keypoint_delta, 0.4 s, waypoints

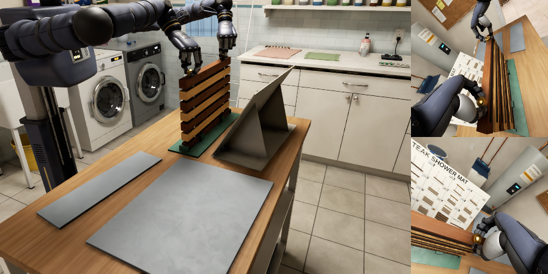R -55 256 996, 1 100 0, 78 -1 -62, 18, tips 14 29 124, 24 63 125, 6 62 125, -10 42 56, -22 41 51. L 70 256 1247, 0 100 0, -6 0 100, 17, tips 15 -30 124, 24 -63 125, 6 -63 125, -10 -42 56, -22 -41 51. Base. Camera 550, -1 46 89, 100 1 0

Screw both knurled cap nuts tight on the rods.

R501500500495500502503501497t500497500i500503500m500503500r500500500l501500500 L500500499500500505500500496t500502500i500497500m500497500r500501500l501501501 B500500500
